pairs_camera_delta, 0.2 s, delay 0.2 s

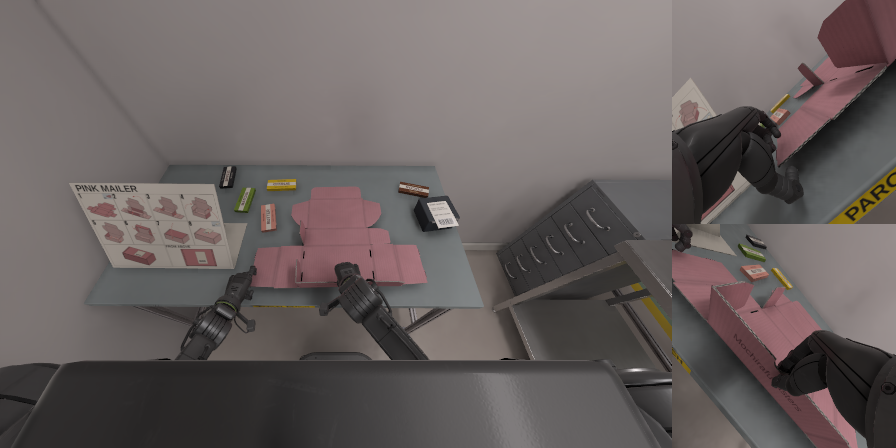R 17 171 656, 1 53 85, -22 -83 52, 0, tips 13 33 105, 17 44 106, 3 41 104, -10 38 102, -23 40 92. L -263 187 720, 6 16 99, -12 98 -15, 29, tips 13 -11 91, 13 -67 92, 5 -37 62, -8 -33 55, -18 -33 50. Base. Head 0 56. Camera 735, 0 -56 -83

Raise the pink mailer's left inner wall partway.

R: position x=-1 y=+9 z=+13 rotation rx=+1.5 ry=+0.3 rz=+0.4 thumb thumb_x=+3 thumb_y=+29 thumb_z=-15 index index_x=-1 index_y=-18 index_z=-9 middle middle_x=+1 middle_y=-6 middle_z=-4 ring ring_x=+1 ring_y=-5 ring_z=-3 little little_x=+0 little_y=+0 little_z=+0 | L: position x=-1 y=-21 z=+15 rotation rx=-0.1 ry=-0.1 rz=+0.0 thumb thumb_x=+0 thumb_y=+0 thumb_z=+0 index index_x=+0 index_y=+0 index_z=+0 middle middle_x=+0 middle_y=+0 middle_z=+0 ring ring_x=+1 ring_y=+0 ring_z=+0 little little_x=+0 little_y=+0 little_z=+0 | base forward=+0 left=+0 turn_left=+0.0
